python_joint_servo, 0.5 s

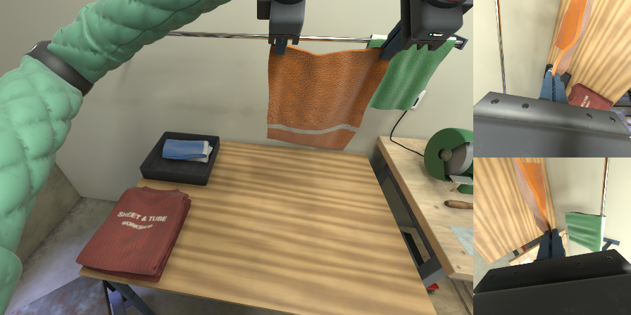R joints 127 66 -91 137 86 -94 -13, 579 -283 1414, 61 -9 -78, 78 -11 62, 3. L joints 94 17 -60 122 69 -116 -6, 607 -89 1415, 61 -9 -79, -78 11 -62, 3. Torso joints 765. Base. Head 0 41. Camera 147 -4 1531, 75 0 -66, 0 -100 0
right.servo_j([2.218, 1.146, -1.591, 2.383, 1.504, -1.632, -0.225])
right.gripper.move(0.003)
left.servo_j([1.642, 0.296, -1.046, 2.129, 1.198, -2.021, -0.105])
left.gripper.move(0.003)
torso.move(0.765)
base.move(0.000, 0.000, 0.000)
head.move(0.002, 0.716)

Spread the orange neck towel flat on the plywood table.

right.servo_j([2.219, 1.144, -1.590, 2.385, 1.506, -1.633, -0.220])
right.gripper.move(0.000)
left.servo_j([1.640, 0.298, -1.045, 2.134, 1.199, -2.022, -0.104])
left.gripper.move(0.000)
head.move(0.005, 0.717)
